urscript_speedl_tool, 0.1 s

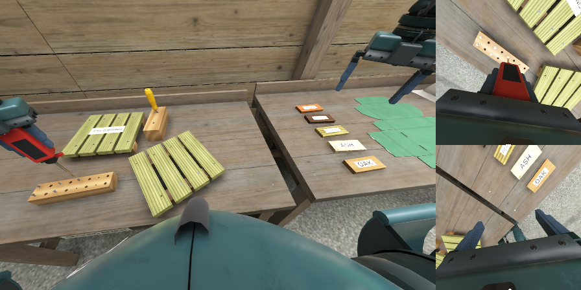R 392 186 364, -1 100 1, 84 1 -54, 110. L -488 290 259, 0 100 -1, 82 0 58, 42. Base. Camera 503, 0 73 68, 100 0 0

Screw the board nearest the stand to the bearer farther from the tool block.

speedl(in_tool([0.000, 0.000, 0.000, 0.00, 0.00, 0.00]), a=5) # right
rq_move(0) # right
speedl(in_tool([-0.021, -0.005, 0.050, -0.05, 0.07, 0.00]), a=5) # left
rq_move(181) # left
set_base([0.000, 0.000, 0.00])
